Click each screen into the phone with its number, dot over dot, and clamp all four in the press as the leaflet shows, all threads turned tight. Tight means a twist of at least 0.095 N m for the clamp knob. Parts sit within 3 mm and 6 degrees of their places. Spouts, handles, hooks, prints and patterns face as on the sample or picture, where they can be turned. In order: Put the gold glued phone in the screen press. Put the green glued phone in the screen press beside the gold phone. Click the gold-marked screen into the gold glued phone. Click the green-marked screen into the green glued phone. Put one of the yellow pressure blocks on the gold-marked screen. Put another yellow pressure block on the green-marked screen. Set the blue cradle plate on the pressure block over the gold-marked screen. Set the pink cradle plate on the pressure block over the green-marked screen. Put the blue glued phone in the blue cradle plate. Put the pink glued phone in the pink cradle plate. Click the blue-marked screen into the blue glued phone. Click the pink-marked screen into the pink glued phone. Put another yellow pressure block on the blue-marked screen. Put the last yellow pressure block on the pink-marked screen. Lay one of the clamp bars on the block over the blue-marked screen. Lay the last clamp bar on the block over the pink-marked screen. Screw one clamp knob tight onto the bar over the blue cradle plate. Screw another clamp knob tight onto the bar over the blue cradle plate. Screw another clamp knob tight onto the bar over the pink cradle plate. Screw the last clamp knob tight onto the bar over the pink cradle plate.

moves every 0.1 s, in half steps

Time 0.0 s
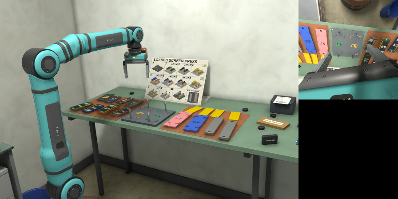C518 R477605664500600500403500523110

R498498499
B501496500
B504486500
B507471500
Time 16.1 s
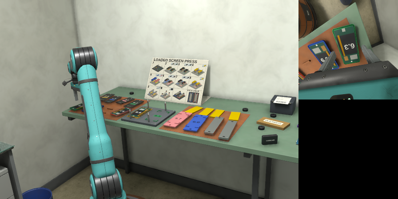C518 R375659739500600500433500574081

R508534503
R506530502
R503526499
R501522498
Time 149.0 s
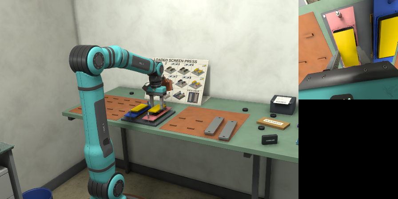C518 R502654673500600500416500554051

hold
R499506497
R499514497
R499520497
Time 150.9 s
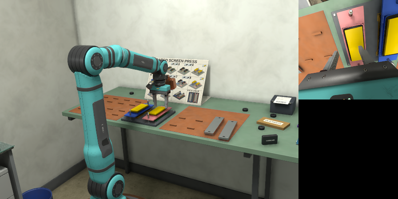C518 R509651668500600500415500553062

R607488422
R612500420501496498500
R613504418501496498500
R613506416499496497500
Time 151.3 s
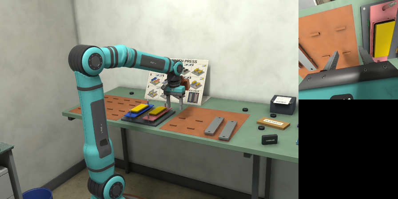C518 R529651654499600501414499551062

R613506416498496499500
R613506416498496499500
R613504416498494499500
R613504416
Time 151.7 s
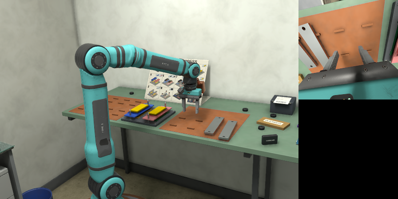C518 R549652640499600501413499548062

R613504416499496497500
R608506419499496497500
R600506424
R580508441498496499500
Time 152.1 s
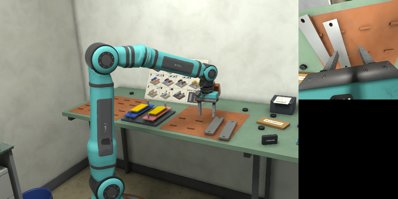C518 R568653626500600500412499547062

R557508458
R531506477
hold
R501498496501500498500
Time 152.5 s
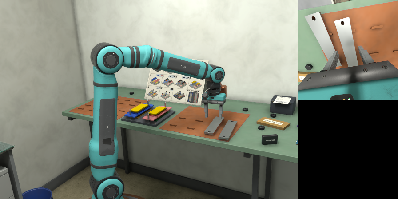C518 R573654622499600500411500546062

hold
hold
R499510497500500500497
R499524497
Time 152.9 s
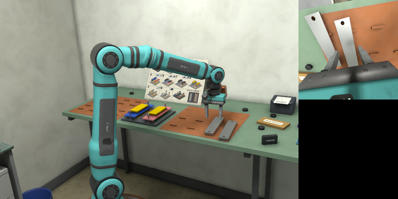C518 R573655622500600500411500546059

R497536497
R496538499
R496536499
R498532499
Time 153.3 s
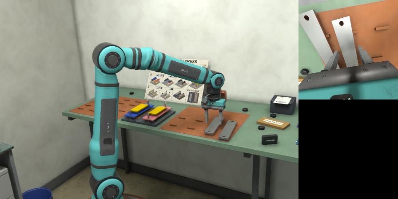C518 R573662622500600500411500546059

R498528499
R499524497
R497516497
hold
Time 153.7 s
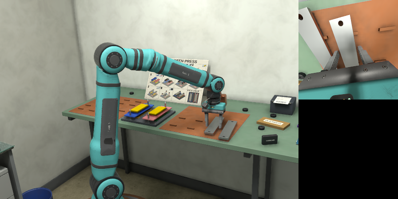C518 R573667622500600500411500546059

R498498499
hold
hold
R498498499500500500480
hold
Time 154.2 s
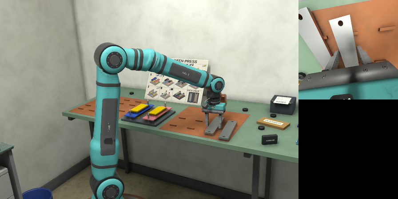C518 R573667622500600500411500546047

hold
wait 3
R496478501
R490458503
R469432517
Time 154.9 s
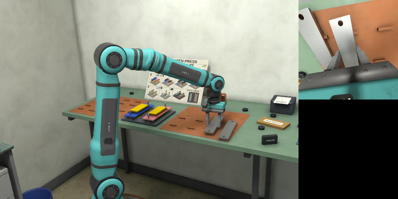C518 R573664623499600500411500546047

R442422533501502498500
R417428552
R398444562
R390464568502502501500
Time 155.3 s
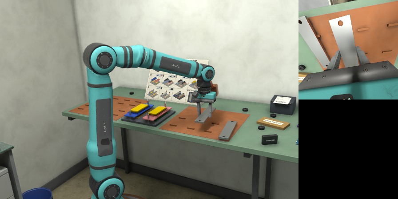C518 R561653630500600500412501547047

R385476570502504501500
R382482572
R380486573
R380490573502502501500
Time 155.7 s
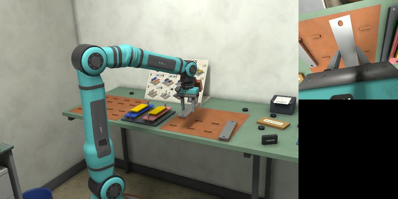C518 R541649643501600500412501548047

R382490574502504501500
R382490574
R382490574
R382490574502502501500
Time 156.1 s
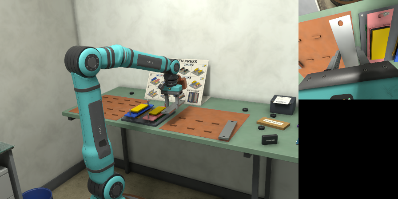C518 R520648656501600500413501550047

R382490574502504501500
R382490574
R380490573499504502500
R380492573
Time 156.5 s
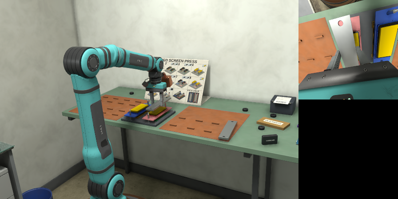C518 R500647669501600500414501551047

R382494574
R387498571502502501500
R395502566
R419510551502504501500
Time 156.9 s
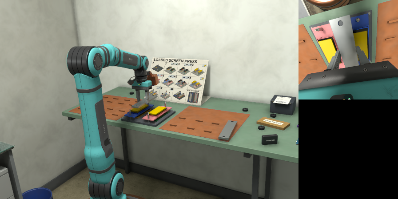C518 R480647681501600500415501552047

R444516534
R471514517
hold
hold
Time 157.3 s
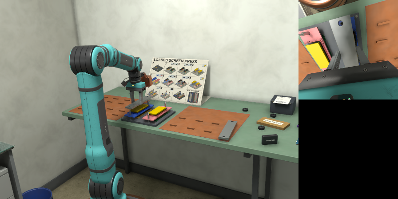C518 R472649686500600500415500553047

hold
R501508498
R501518498
R501522498
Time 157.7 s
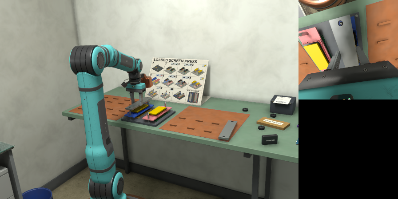C518 R473652686500600500415500553047

R500514500
R498510499
R498508499
R499508497
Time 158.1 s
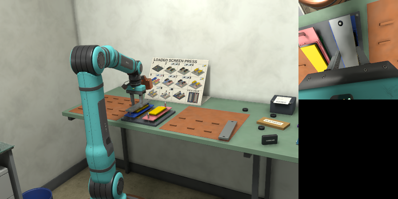C518 R472654686500600500416500554047

R501506498
R501506498
R501506498
hold
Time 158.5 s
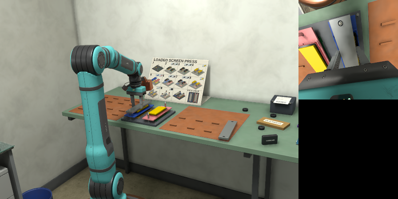C518 R473656686500600500415500553047

hold
hold
R498498499500500500511
hold
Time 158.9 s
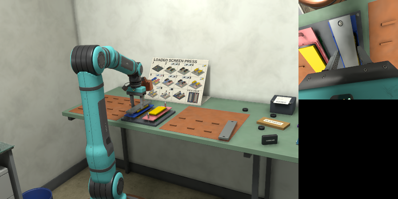C518 R473656686500600500416500553058

hold
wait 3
R503482497
R510464491
R534452474502498501500
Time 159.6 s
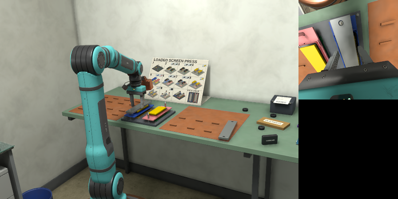C518 R473654685500600500416500553058

R560454455
R587470437500498500500
R601484429500498500500
R606498424
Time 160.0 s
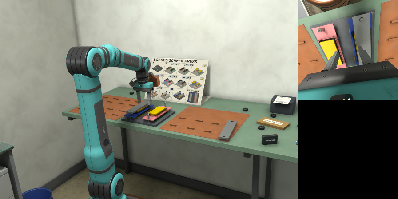C518 R486648676499600500415499552058

R607504422499496497500
R607504422499496497500
R609504423
R609504423
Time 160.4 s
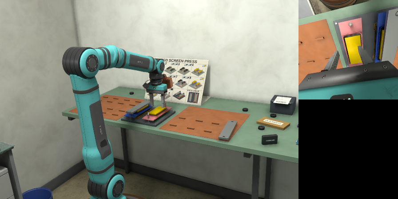C518 R505649663499600500414499551058

R609504423499498497500
R607504422499496497500
R607504422
R609504423500496500500
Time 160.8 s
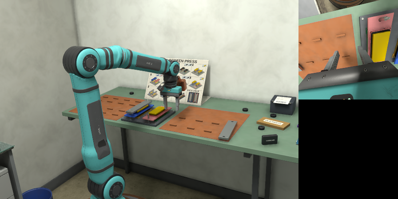C518 R524650650500600500413500549058

R609504423
R609504423
R607504422499498497500
R607504422499496497500
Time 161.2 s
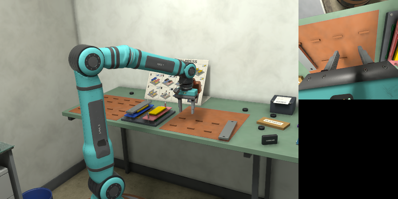C518 R543651637499600501413499548058

R607506422
R609504423499496497500
R609504423
R609504423
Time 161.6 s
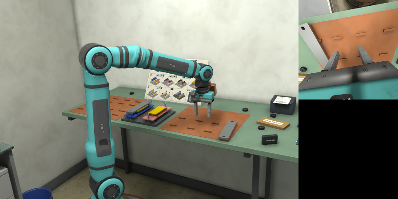C518 R562652624500600501411499546058

R607504422498498499500
R604506426498496499500
R594506431
R573506447
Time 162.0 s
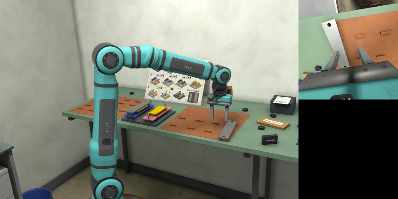C518 R580653611499600501411499545058

R551506462
R526504479
hold
hold
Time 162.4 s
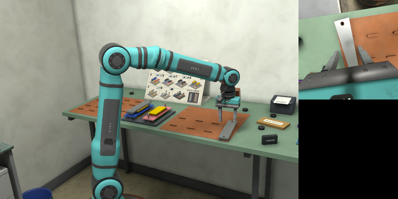C518 R587654606500600500411500545058

hold
hold
hold
R498510499
R498524499
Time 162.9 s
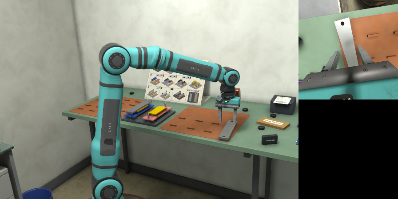C518 R587655606500600500411500545058

R498536499
R500540500
R498536499
R498532499
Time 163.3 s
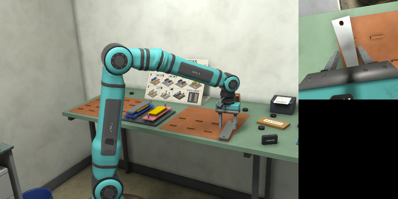C518 R588662606500600500411500545058

R498528499
R498524499
R499516497
hold
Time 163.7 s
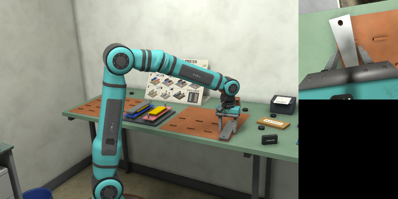C518 R588667606500600500411500545058

hold
hold
R498498499500498500480
hold
hold
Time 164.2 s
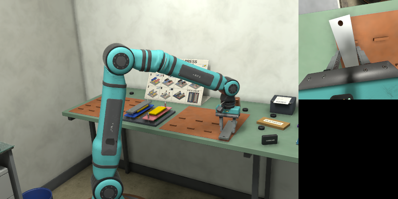C518 R587667606500600500410500544047

hold
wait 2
R490480503
R482466511
R454452531501502498500
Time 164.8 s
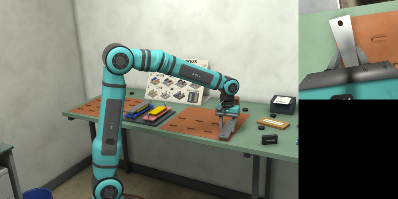C518 R586665607500600500410500544047

R428452549501504498500
R404460564
R394468574502504501500
R389476576502504501500
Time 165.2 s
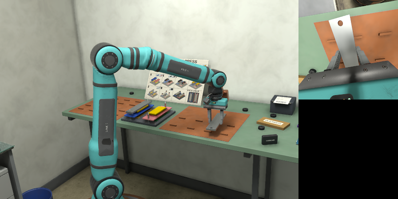C518 R572658617500600499411501546047

R389476578502504501500
R389478576502504501500
R389478576502504501500
R389478576
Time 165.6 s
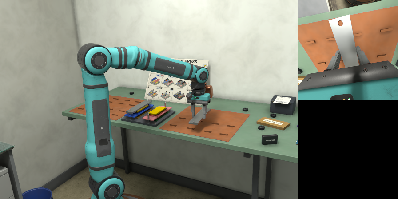C518 R553655631500600500412500548047

R389478578502504501500
R387478577
R389478578502504501500
R389476578502504501500
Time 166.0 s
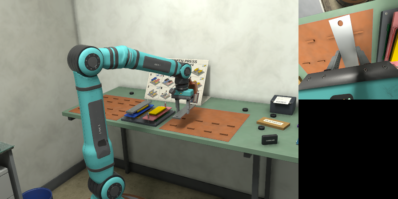C518 R534651644501600500413501550047

R389478578
R387478577502504501500
R387480577500504500500
R392484575499504502500
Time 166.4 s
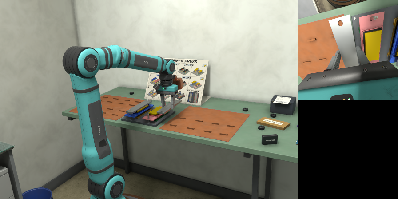C518 R514648658501600500414501552047

R400490569501504503500
R425502552
R450512534502502501500
R475512517
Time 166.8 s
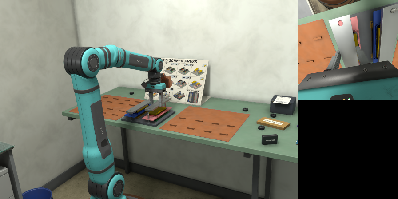C518 R500648668500600500415500553047

R489506507
hold
hold
hold
R499508497
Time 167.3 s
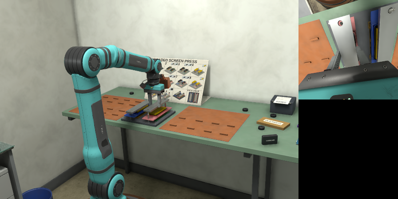C518 R499650669500600500415500553047

R499518497
R499522497
R500516500
R500510500
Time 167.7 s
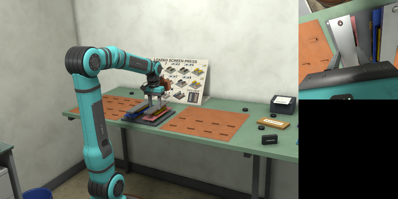C518 R499653669500600500415500553047

R498508499
R499506497
R499506497
R499506497
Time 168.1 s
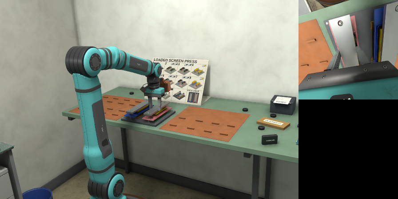C518 R499655669500600500415500553047

R498506499
R498504499
hold
hold
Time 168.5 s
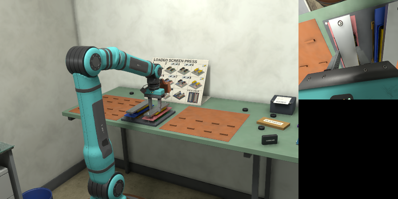C518 R499656669500600500416500554047

R501498498500500500511
hold
hold
R498498499
hold
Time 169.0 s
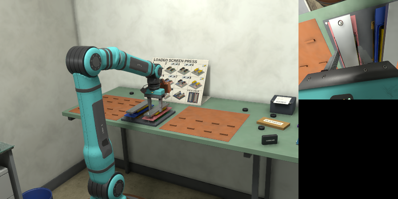C518 R499656669500600500416500554058

hold
hold
R501480498
R505462498
R523436500500492500500
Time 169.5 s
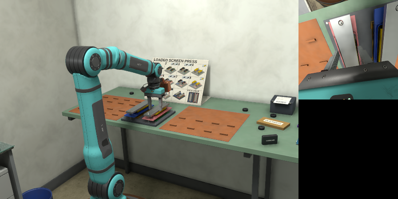C518 R499654669500600500416500553058

R546422501500484500496
R576426505500472500500
R602440505500464500496
R618462507500460500500
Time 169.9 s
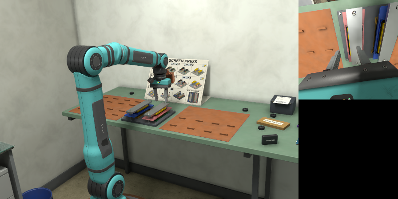C518 R511642670500600500409500541050

R625476507500458500496
R626488507501456498500
R626494507501456498496
R625496507501456498500
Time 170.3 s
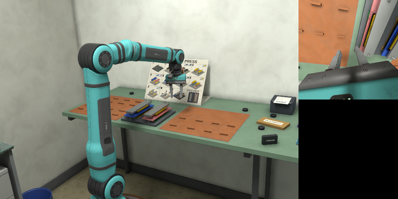C518 R533639672500600500401500516042

R625498507500456500500
R625498505500456500500
R627500506501456498500
R626498507501458498500
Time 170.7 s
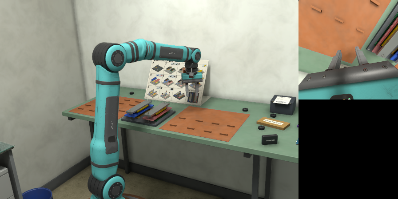C518 R556639673499600500401499489042

R625498507499458497500
R625498507499456497500
R625500507499456497500
R625498507500456500500
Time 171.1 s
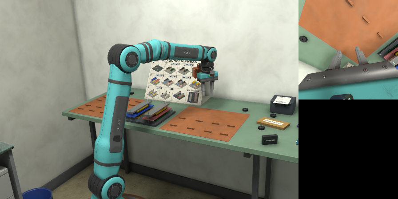C518 R578639674500600500407500463042

R625500507500458500500
R624500509500456500500
R625500507501456498500
R624502509501456498500
